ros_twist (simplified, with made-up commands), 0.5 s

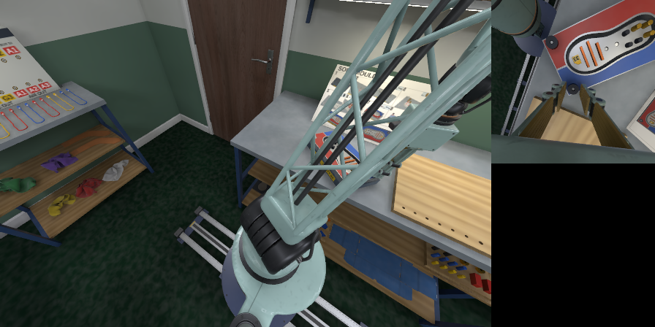R -190 -470 86, 0 0 -100, 30 -95 0, 38. Base. Camera 23 147 595, 36 -52 -77, -83 -56 0

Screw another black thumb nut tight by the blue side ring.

twist: {linear: {x: 0.001, y: -0.001, z: 0.000}, angular: {x: 0.00, y: 0.00, z: 1.01}}
gripper: {position: 0.038}
cmd_vel: {linear: {x: 0.000, y: 0.000}, angular: {z: 0.000}}
